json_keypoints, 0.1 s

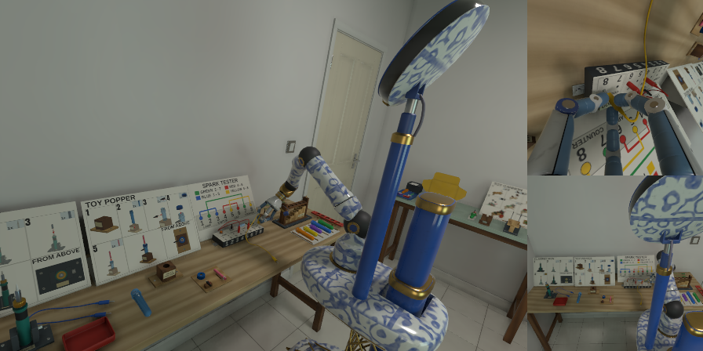R 575 7 77, 21 63 -75, 28 69 66, 11, tips 0 -19 146, 11 1 142, -10 1 142. Base. Camera -319 972 711, 66 -70 -29, -70 -71 13
{"arm": {"points": [550.1, -68.0, 167.2, 571.1, -3.5, 67.0, 579.9, 18.2, 87.8], "thumb": [0.0, -19.3, 146.4], "index": [11.1, 0.5, 142.4], "middle": [-10.4, 1.0, 142.0]}, "base": [0.0, 0.0, 0.000]}

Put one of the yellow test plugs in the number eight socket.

{"arm": {"points": [554.1, -65.6, 164.7, 576.8, 2.8, 68.2, 582.4, 16.7, 81.5], "thumb": [0.0, -19.7, 146.6], "index": [-3.0, -0.6, 135.3], "middle": [3.4, 0.5, 134.9]}, "base": [-0.1, 0.0, 0.000]}
